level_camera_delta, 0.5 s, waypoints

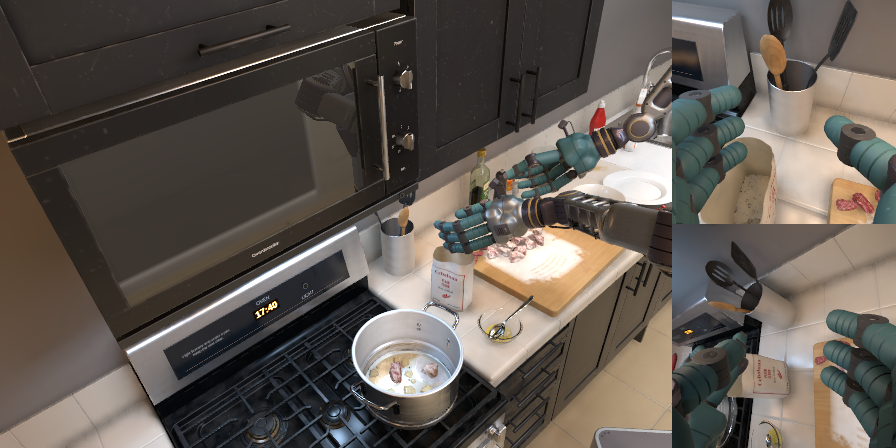R 496 830 1343, -82 52 23, 56 66 51, 91, tips 0 -61 232, 37 58 234, 0 58 234, -37 58 234. L 267 895 1221, -74 42 52, 57 0 82, 92, tips 0 62 232, 37 -58 235, 0 -58 235, -37 -58 235. Camera 1164, -7 57 82, 99 11 0

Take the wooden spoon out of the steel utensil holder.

R500500500500500500501t500500500i500500500m500500500r500500500 L457504523515491507487t500494500i500505500m500505500r500505500
